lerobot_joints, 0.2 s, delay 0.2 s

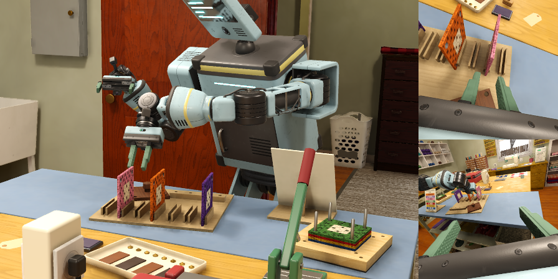R joints -5 33 81 123 -54 87 -41, 257 -479 261, 77 61 -17, 63 -78 1, 110. L joints 108 -2 -92 72 -137 95 98, 627 -11 116, 62 30 -72, 42 -91 -2, 30. Torso joints 437. Base. Camera 1864 1159 548, -79 -58 -20, -60 80 2
{"right_j1.pos": -4.7, "right_j2.pos": 33.1, "right_j3.pos": 81.4, "right_j4.pos": 123.2, "right_j5.pos": -54.2, "right_j6.pos": 87.2, "right_j7.pos": -40.8, "right_grip.pos": 100, "left_j1.pos": 108.4, "left_j2.pos": -1.6, "left_j3.pos": -91.6, "left_j4.pos": 72.4, "left_j5.pos": -137.3, "left_j6.pos": 94.9, "left_j7.pos": 97.7, "left_grip.pos": 27, "t1.pos": 437.0, "forward.pos": 0.0, "left.pos": 0.0, "turn_left.pos": 0.0}

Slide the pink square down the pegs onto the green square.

{"right_j1.pos": -4.7, "right_j2.pos": 33.1, "right_j3.pos": 81.4, "right_j4.pos": 123.2, "right_j5.pos": -54.2, "right_j6.pos": 87.2, "right_j7.pos": -40.8, "right_grip.pos": 100, "left_j1.pos": 106.6, "left_j2.pos": -1.5, "left_j3.pos": -92.7, "left_j4.pos": 67.0, "left_j5.pos": -138.7, "left_j6.pos": 89.7, "left_j7.pos": 95.2, "left_grip.pos": 27, "t1.pos": 437.0, "forward.pos": -0.1, "left.pos": 0.0, "turn_left.pos": 0.0}
